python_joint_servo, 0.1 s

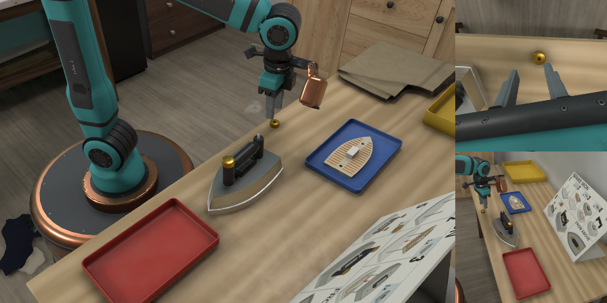R joints -31 -6 116 0 70 15, 504 267 68, 0 0 -100, -28 96 0, 40. Camera 1006 -390 668, -53 51 -68, 70 71 -1
arm.servo_j([-0.543, -0.105, 2.021, -0.001, 1.219, 0.263])
arm.gripper.move(0.040)

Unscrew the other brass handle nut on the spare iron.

arm.servo_j([-0.480, -0.129, 1.970, -0.003, 1.296, 0.740])
